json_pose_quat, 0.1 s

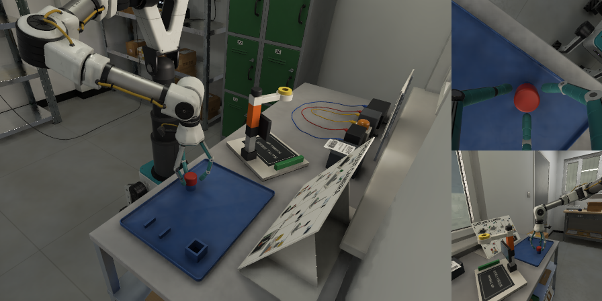R 462 -291 793, -1 0 -100, -16 99 0, 55, tips 0 -34 199, 30 17 200, -29 17 199. Base. Camera 995 -804 1407, -50 65 -56, 77 64 6
{"arm": {"position": [0.462, -0.291, 0.793], "rotation": [0.002, 0.082, -0.997, -0.002], "gripper": 0.055, "thumb": [0.000, -0.034, 0.199], "index": [0.030, 0.017, 0.200], "middle": [-0.029, 0.017, 0.199]}, "base": [0.000, 0.000, 0.000]}

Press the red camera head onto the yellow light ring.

{"arm": {"position": [0.463, -0.291, 0.789], "rotation": [0.001, 0.082, -0.997, -0.002], "index": [0.029, 0.017, 0.199]}}
